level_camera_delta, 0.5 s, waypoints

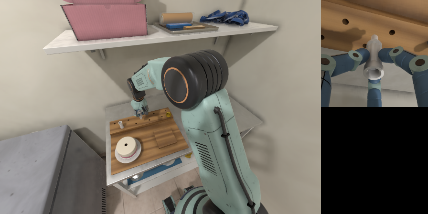R -136 534 476, -9 99 13, -99 -8 -6, 14, tips 0 -16 146, 13 7 146, -14 8 146. Base. Head -21 45. Camera 683, 0 71 71, 100 0 0

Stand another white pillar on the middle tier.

R664402525498535499486t500508496i488493493m513493493
